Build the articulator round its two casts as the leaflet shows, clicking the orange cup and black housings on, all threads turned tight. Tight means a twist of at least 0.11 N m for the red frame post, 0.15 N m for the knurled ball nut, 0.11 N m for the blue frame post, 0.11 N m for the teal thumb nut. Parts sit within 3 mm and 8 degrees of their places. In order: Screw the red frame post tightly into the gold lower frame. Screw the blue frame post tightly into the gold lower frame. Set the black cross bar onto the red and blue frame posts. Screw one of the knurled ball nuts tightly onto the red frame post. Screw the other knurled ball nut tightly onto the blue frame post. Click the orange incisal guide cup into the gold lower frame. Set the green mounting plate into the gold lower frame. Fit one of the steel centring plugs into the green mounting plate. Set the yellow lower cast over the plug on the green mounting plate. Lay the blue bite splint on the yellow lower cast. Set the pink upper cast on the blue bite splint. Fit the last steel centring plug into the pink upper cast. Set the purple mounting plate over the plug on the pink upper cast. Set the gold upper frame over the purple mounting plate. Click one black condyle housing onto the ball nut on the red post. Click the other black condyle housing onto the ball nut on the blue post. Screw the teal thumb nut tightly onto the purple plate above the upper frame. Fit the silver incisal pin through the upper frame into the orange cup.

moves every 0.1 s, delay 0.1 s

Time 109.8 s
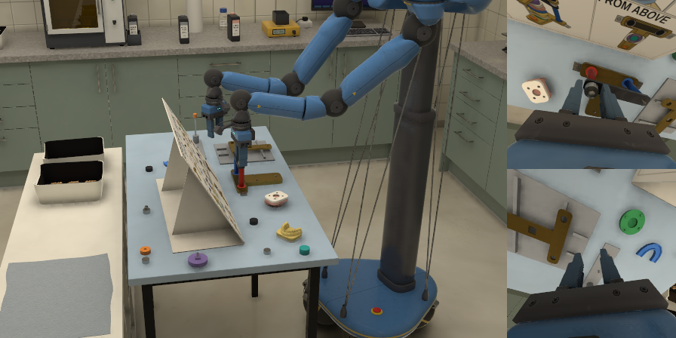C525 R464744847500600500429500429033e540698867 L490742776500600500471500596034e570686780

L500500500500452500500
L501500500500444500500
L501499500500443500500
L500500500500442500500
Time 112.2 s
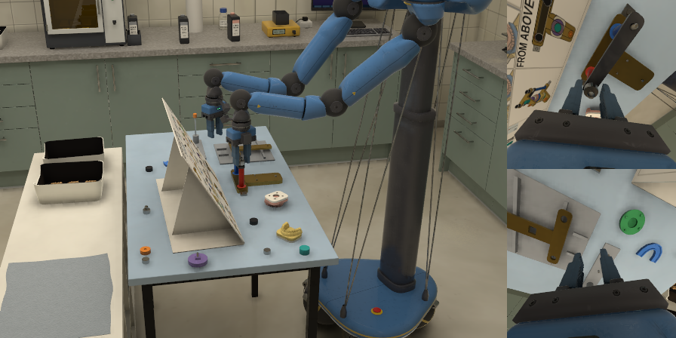C525 R464744847500600500429500429033e540698867 L490742776500600500572500569034e570686780

L501499500500448500500
L501500500500470500500
L500500500500490500500
hold
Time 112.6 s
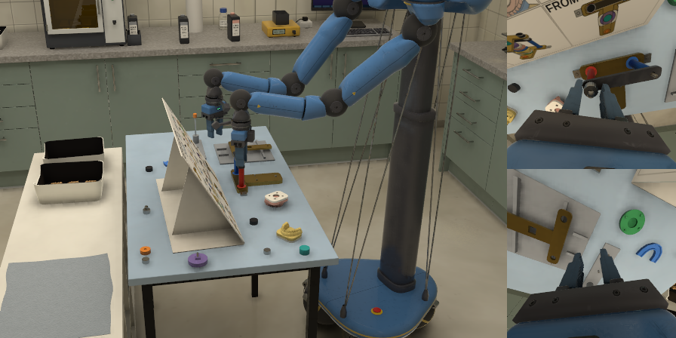C525 R464744846500600500429500429033e540698867 L490742776500600500520499598034e570686780

hold
L501500500500501500466
hold
hold
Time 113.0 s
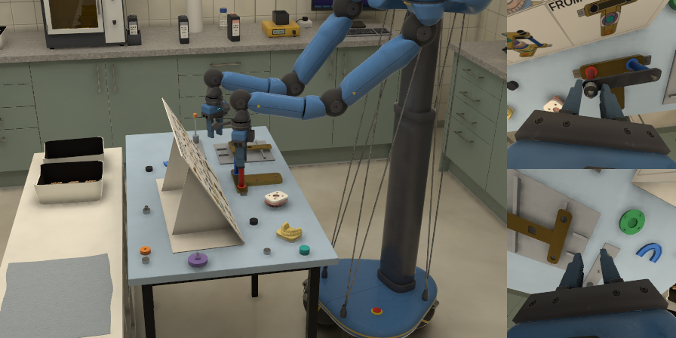C525 R464744846500600500429500429033e540698867 L490742776500600500520500598027e570686780

hold
hold
hold
L500500501500506500500
L500500501500527500500
